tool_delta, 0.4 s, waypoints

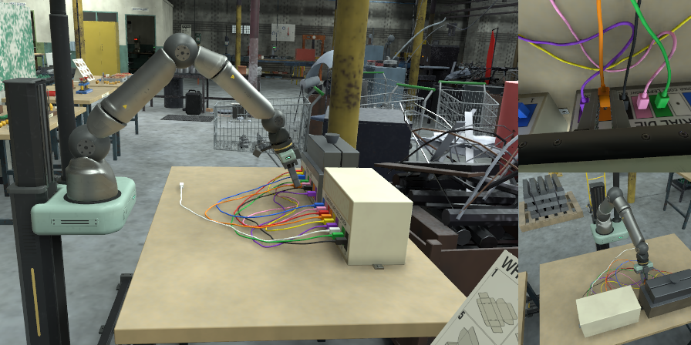R 140 449 1507, 38 92 4, -10 -1 100, 14. Base. Camera 533, 1 27 96, 100 -3 0

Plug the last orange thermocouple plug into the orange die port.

R494497521501499501486 B500500500
